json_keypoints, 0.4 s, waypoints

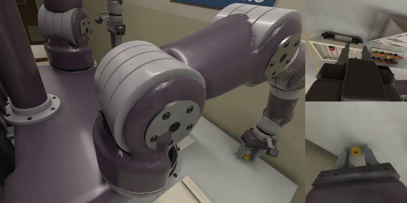R 555 -261 16, -1 0 -100, -76 65 0, 46. L 321 441 265, 1 0 -100, 0 -100 0, 40. Base. Camera -32 -306 514, 54 62 -57, 80 -59 11
{"right": {"points": [556.4, -261.0, 136.2, 580.5, -282.5, 16.0, 530.5, -240.1, 16.3]}, "left": {"points": [320.6, 440.9, 385.1, 321.4, 410.8, 265.1, 321.2, 471.0, 265.1]}, "base": [0.0, 0.0, 0.000]}

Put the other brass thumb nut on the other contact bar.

{"right": {"points": [556.5, -260.9, 137.8, 563.0, -267.7, 17.7, 547.8, -254.7, 17.8]}, "base": [0.1, 0.0, 0.000]}
